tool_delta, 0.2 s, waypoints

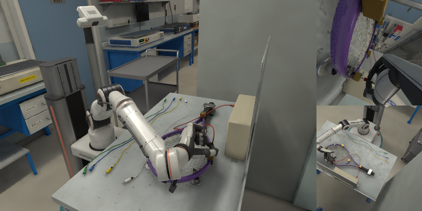R 194 514 674, 91 29 30, -31 -3 95, 0, tips 25 52 154, 27 78 157, 9 64 89, -14 61 79, -31 60 72. Base. Camera 619, -2 44 90, 100 5 0

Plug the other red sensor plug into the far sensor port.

R497499498500500500500t503511495i502489494m500500500r500500500l501500500 B500500500
